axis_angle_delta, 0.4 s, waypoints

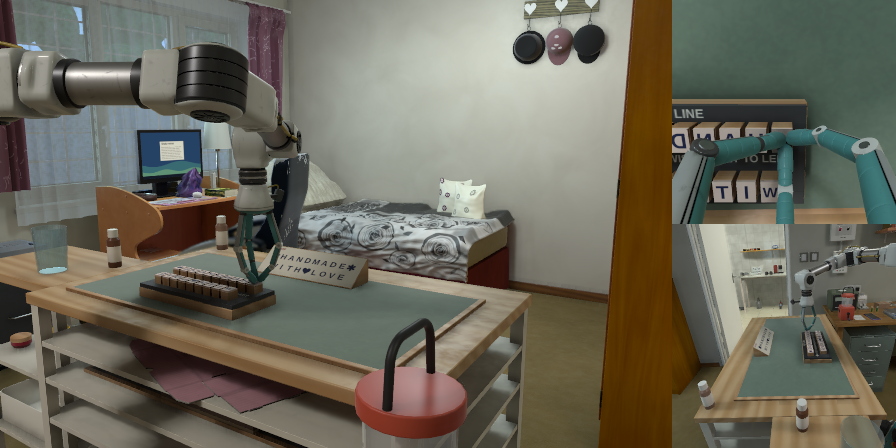R 231 -625 77, 0 0 -100, -96 -29 0, 2, tips 0 -5 201, 8 5 200, -7 5 200. Base. Camera -964 -631 398, 98 -14 -17, -14 -99 0

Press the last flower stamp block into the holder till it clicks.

position: 0.1 0.1 0.5; gripper: 0.1; thumb: 0.0 0.0 0.0; index: 0.0 0.0 0.0; middle: 0.1 0.0 0.0
base: 0.0 0.0 0.0
